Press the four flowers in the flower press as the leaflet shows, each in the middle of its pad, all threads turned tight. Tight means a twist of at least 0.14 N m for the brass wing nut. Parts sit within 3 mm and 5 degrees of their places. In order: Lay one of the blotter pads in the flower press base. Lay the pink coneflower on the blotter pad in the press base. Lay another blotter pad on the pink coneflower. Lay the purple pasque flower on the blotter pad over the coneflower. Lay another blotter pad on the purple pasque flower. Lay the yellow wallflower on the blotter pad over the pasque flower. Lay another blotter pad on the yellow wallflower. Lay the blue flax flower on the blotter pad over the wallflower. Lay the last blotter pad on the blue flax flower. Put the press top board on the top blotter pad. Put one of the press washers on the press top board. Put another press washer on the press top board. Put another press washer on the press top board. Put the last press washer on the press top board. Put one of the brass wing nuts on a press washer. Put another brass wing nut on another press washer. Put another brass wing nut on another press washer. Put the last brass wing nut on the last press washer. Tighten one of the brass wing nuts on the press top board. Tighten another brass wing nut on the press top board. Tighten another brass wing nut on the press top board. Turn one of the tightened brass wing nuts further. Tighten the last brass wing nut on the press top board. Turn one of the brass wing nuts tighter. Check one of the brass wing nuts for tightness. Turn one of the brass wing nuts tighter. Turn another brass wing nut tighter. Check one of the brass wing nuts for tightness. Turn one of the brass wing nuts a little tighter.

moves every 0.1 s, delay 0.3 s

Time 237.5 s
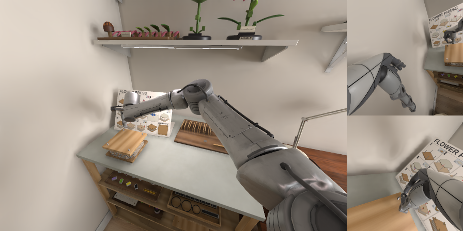C530 R424613405481598491455500589004t517536622i519564624m507548572r489545564e526543350 L372546312500600500545500411104t509510633i525388635m506387635r489387631e356518210 E473530

R501499499t499504499
R499501499t499504499
R498504499t499504499
R496508499t499504498
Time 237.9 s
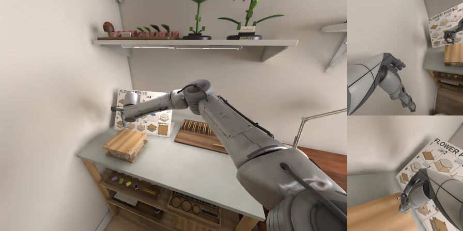C530 R424613405481598491455500589003t517536622i519564624m507548572r489545564e526543350 L372546312500600500545500411104t509510633i525388635m506387635r489387631e356518210 E473530

R496508499t499504498
R498507499t499504498
R500506498t499504499
R501506499t499504499e494503498
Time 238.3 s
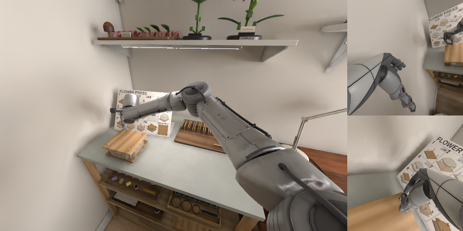C530 R422616405481598490455500589003t517536622i519564624m507548572r489545564e524545350 L372546312500600500545500411104t509510633i525388635m506387635r489387631e356518210 E473530

R502506499t499504499e494504499
R502505499t499504499
R502505499t499504499
R502504499t499504499
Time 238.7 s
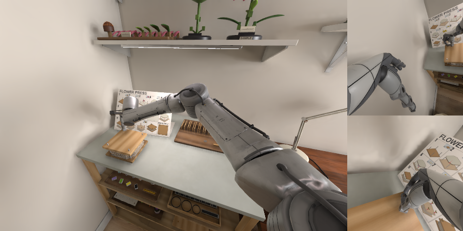C530 R421618405481598491455500589004t517536622i519564624m507548572r489545564e523546350 L372546312500600500545500411104t509510633i525388635m506387635r489387631e356518210 E473530

R502502499t499504499
Rt499504499
Rt499504499
Rt499504499
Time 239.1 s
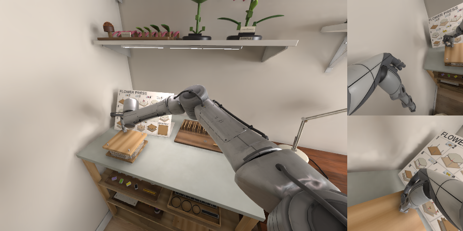C530 R421621405481598491455500589003t517536623i519564624m507548572r489545564e522548350 L372546312500600500545500411104t509510633i525388635m506387635r489387631e356518209 E473530

Rt499504499
Rt499502499i500498499
Rt500500499i500499500
Rt500499500i500501500
hold
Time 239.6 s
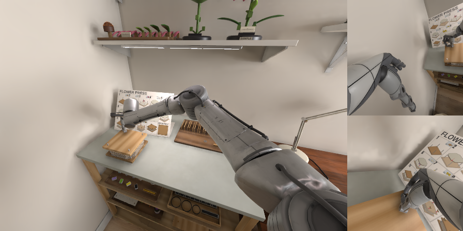C530 R421621405481598491455500589003t517537623i519565624m507548572r489545564e522548350 L372546312500600500545500411104t509510633i525388635m506387635r489387631e356518209 E473530

Rt500498501i500502500
Rt499496500i499504500m500499503r500499503
Rt499494500i499506500m500499506r500499505
Rm500500506r500499505
